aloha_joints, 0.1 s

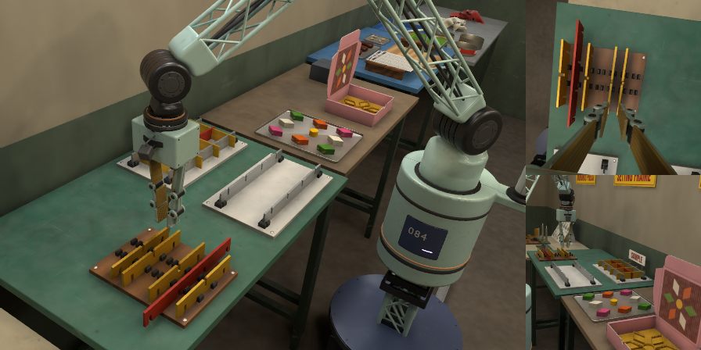R joints 35 43 87 -1 52 -35, 730 -494 930, -3 1 -100, 0 -100 -1, 24. Torso joints 58. Base. Camera 1462 109 1635, -76 -39 -52, -51 85 12
[0.612, 0.749, 1.510, -0.010, 0.911, -0.604, 0.14, 0.058, 0.000, 0.000, 0.000]

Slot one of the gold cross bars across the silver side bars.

[0.600, 0.807, 1.403, -0.005, 0.938, -0.594, 0.14, 0.058, 0.000, 0.000, 0.000]
